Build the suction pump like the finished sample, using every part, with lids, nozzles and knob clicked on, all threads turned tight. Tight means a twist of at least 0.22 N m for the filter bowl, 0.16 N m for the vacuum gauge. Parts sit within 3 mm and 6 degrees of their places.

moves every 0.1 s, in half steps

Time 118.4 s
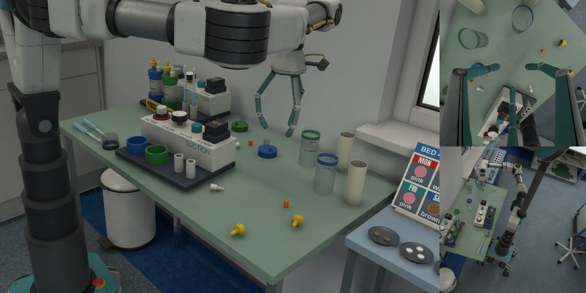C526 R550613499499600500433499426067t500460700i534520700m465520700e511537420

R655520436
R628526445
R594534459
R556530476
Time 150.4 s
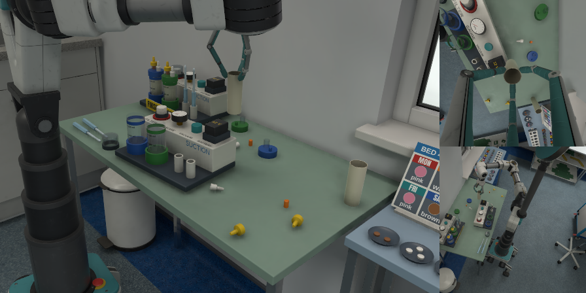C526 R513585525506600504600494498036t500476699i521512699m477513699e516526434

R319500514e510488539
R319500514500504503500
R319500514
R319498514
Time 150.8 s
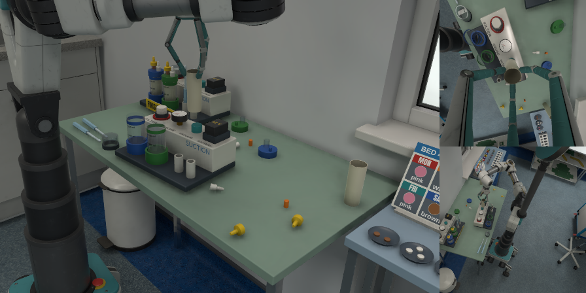C526 R485586527505600504600495497036t500476699i521512699m477513699e518524443

R319498514500502500500
R321498512e504466636
R327502513498504501500e498462648
R354512511
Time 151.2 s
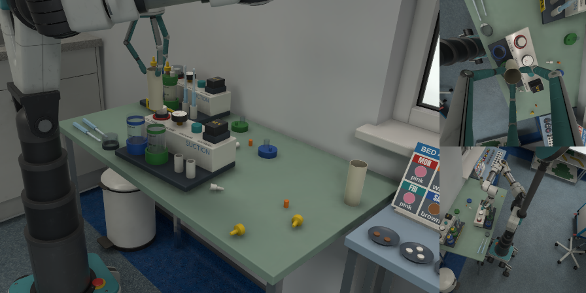C526 R458586529506600504600494495036t500476699i521512699m477513699e520518465

R388524507
R430524505
R461518500
R482508498501500502500
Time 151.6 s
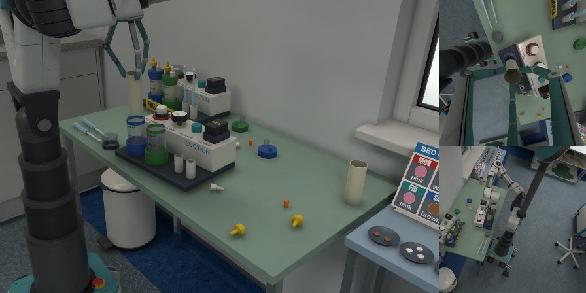C526 R447589530505600503600495495036t500476699i521512699m477513699e518516480

hold
hold
Rm509493497
R497498502
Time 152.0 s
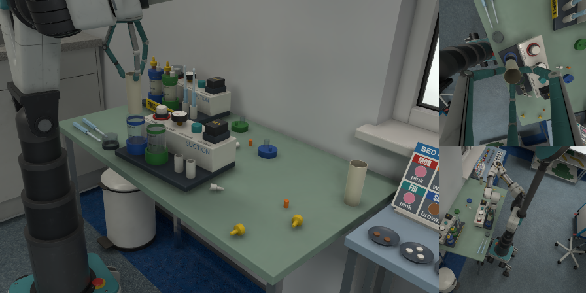C526 R447590530505600504600495495036t500476699i521512699m477513699e518517481

hold
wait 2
R496500501
R497504500
R497510500
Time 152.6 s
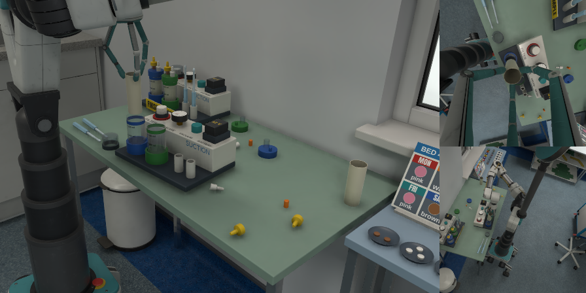C526 R447590530505600504600495495036t500476699i521512699m477512699e518517481

R497512500502500499500
R497514500
R497512500
R496512501
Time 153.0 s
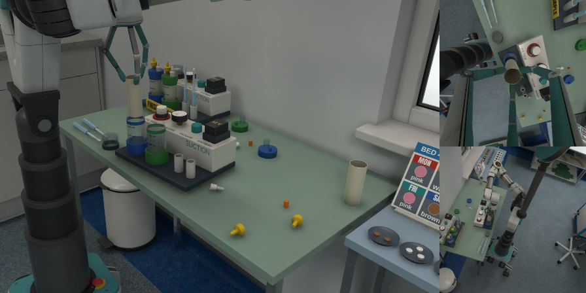C526 R447592530505600504600495495036t500476699i521512699m477512699e518518481

R496512501
R497510502
hold
R498502501
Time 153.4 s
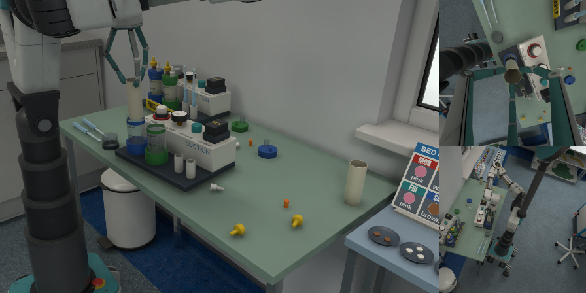C526 R447594530505600504600495495036t500476699i521512699m477512699e518519481

hold
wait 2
R496520501
R496544501
R496568501
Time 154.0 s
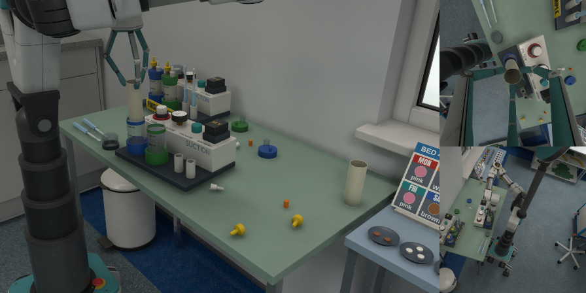C526 R447596530505600504600495495036t500476699i521512699m477512699e518521482

R497580500e508548497
R497586500
R497584500
R494572499
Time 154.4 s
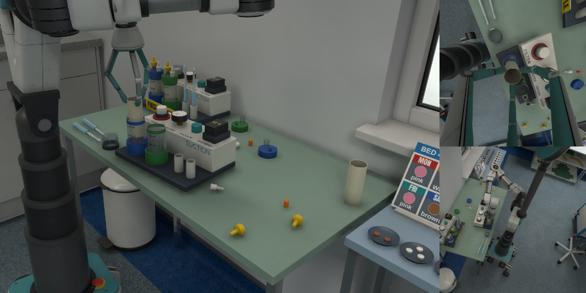C526 R447609530505600504600495495036t500476699i521512699m477512699e519529483

R496556501i491493497
R497534500
hold
hold
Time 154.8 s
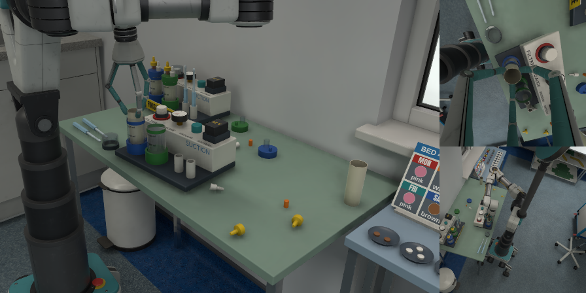C526 R447617530505600504600495495036t500475699i521511699m477512699e519534484

hold
hold
Rt500504499i495497499m505497499
Rt500501500i499500500m500500501
Rt500499500i501500500m499500500
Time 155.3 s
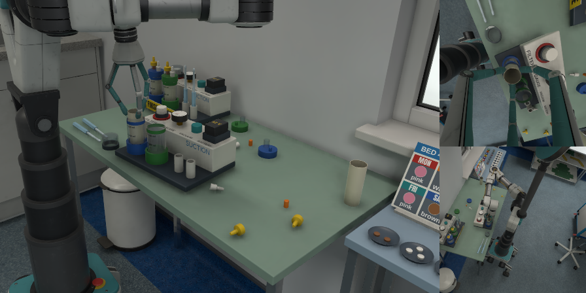C526 R447617530505600504600495495038t500475699i521512700m477513699e519534484

Rt500498500i501501500m498501500
Rt500498500i502501500
Rt500497500i502501500m497501500
Rt500495500i506504500m494504500
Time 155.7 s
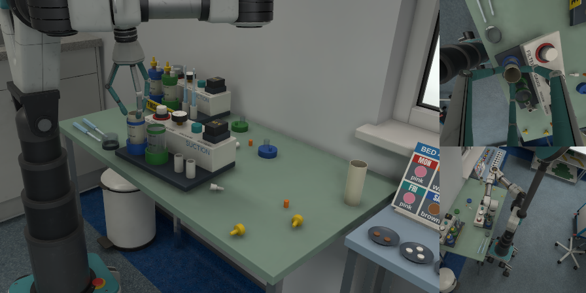C526 R447617530505600504600495495042t500472699i524513700m475514699e519534484

Rt500495500m493505500
Rm495503501
Rm500500501
hold
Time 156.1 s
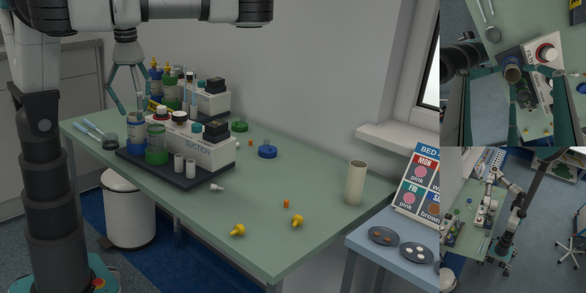C526 R447617530505600504600495495054t500467699i529516700m470517700e519534484

Rm502499500
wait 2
R517472496t500497500i502502500m498501500
R542448487500502500500
R586446469
